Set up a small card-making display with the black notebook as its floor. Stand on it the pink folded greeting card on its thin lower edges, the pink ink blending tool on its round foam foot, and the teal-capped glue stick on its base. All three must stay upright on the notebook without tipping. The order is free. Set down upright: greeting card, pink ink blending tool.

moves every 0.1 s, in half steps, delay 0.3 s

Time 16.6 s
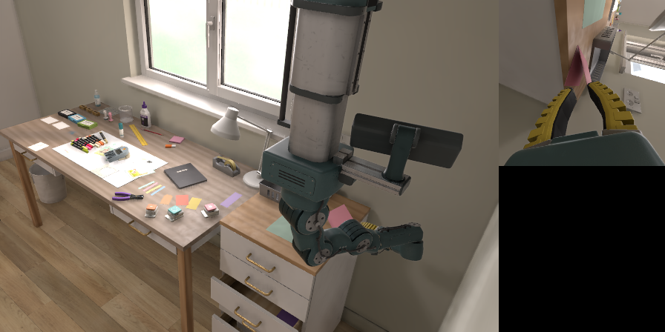C531 R628752558453528584448415500024e591702484

hold
hold
R496508508
R490518516500500496500
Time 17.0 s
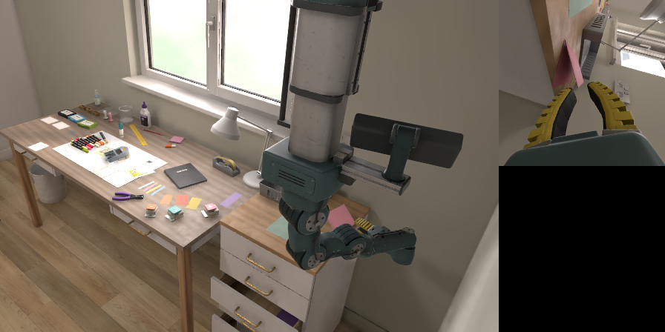C531 R626750561459519589449414494024e587704482

R483520528
R481518532
R483512534502500498500
R485510530
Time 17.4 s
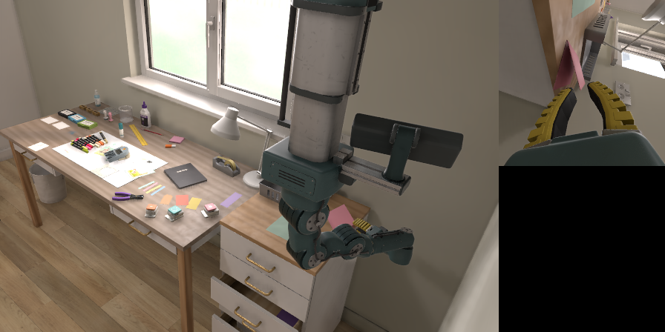C531 R624753563459519589448415494024e587705483

R487506526
R492504522
R496502512
R498502504
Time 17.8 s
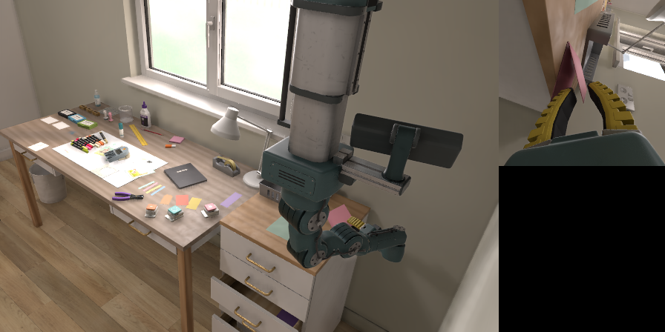C531 R621755570459519589447415493024e586706486

hold
hold
R500500500500500500476
hold
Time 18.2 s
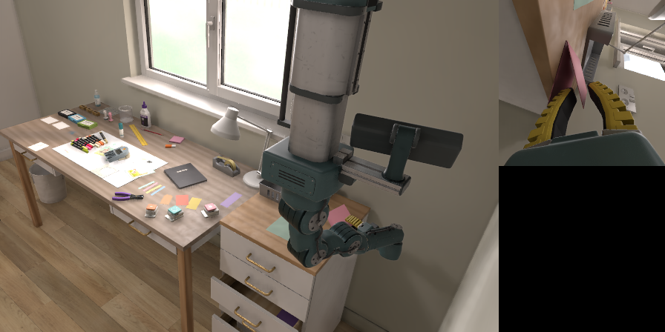C531 R620756572459519589447415493024e586707487

hold
hold
hold
hold
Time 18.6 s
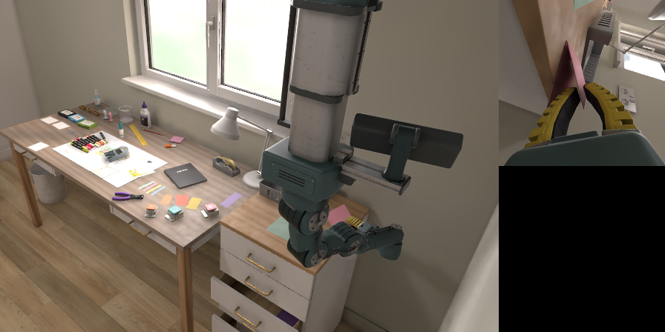C531 R619756572459519589447415493005e585707487

R500498500
R500486498
R500468494498500500500
R496446486494500498500e464502477
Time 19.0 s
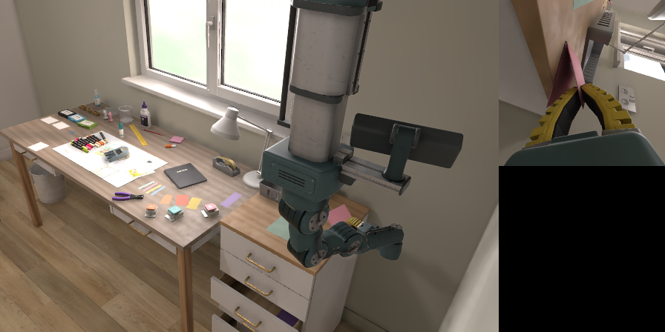C531 R620755572459519589447415493000e585707487

R489436476490500496500
R473438457486500494500
R463448441484500492500
R456462429482498492500e431494454
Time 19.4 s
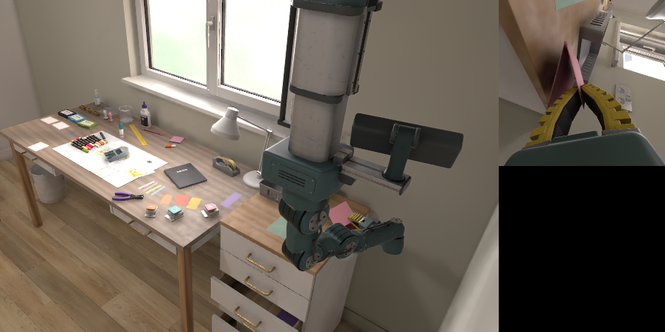C531 R619747570460522589446416497000e581706485

R450474427480498494500
R448480425480498494500
R448482425480498492500
R451484431482498492500
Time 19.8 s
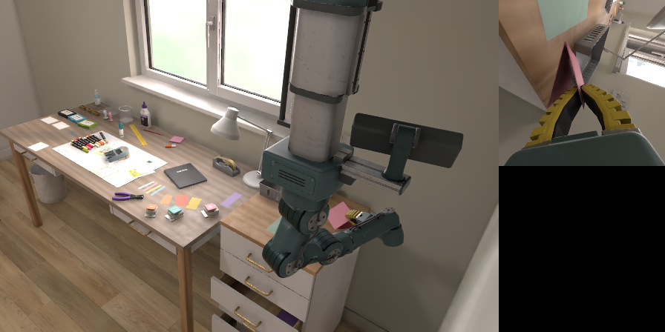C531 R611737557462536585441420508000e567704475

R457486439484498494500
R467490453488498496500
R477494467492496498500
R488498484
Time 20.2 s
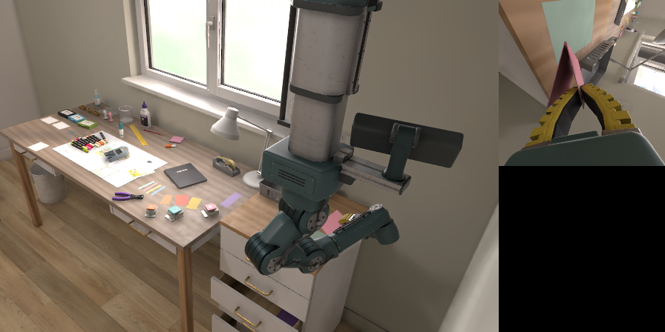C531 R601733541465550580436425519000e552704466

hold
hold
Re502550500
Re502552500
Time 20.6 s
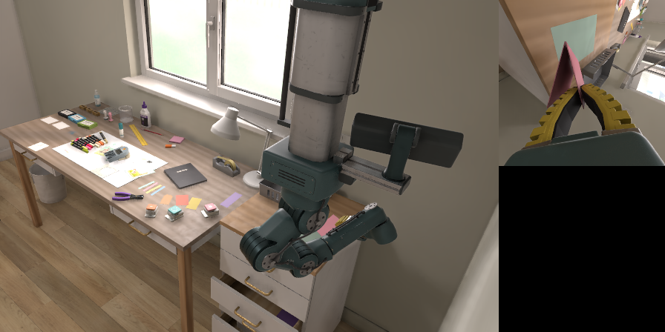C531 R597732535465554576434428521000e546705463

hold
hold
B499500500
B495500500
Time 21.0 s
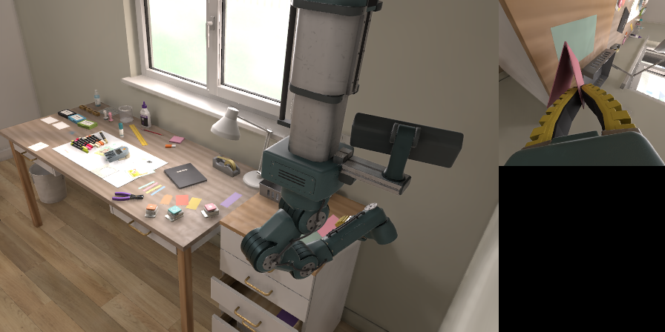C531 R597732535465554576434427521000e547707463

B491500500
B486500500
B481500500
B476500500
B472500500
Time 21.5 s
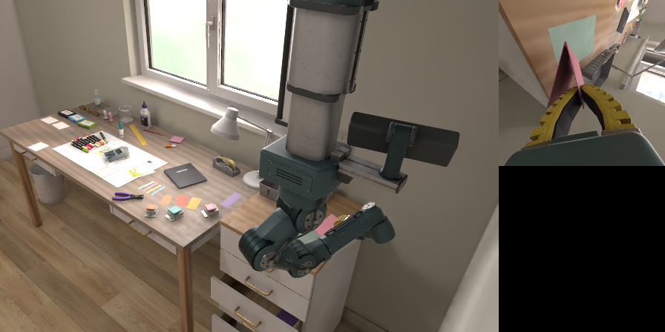C531 R595732537465554576434427521000e545707464

B468500500
B463500500
B459500500
B455500499
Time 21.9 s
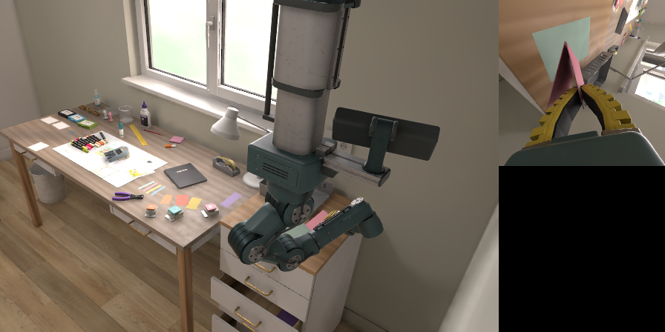C531 R587732544465554576434427521000e538707470

B451500499
B447500500
B444500500
B441500500
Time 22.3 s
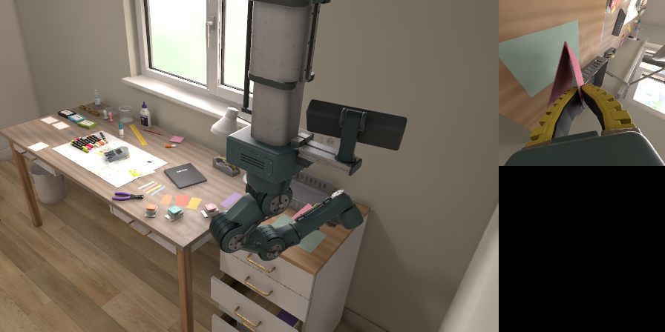C531 R572732555465554576434427521000e524707481

B439500500
B436500500
B433500499
B431500499
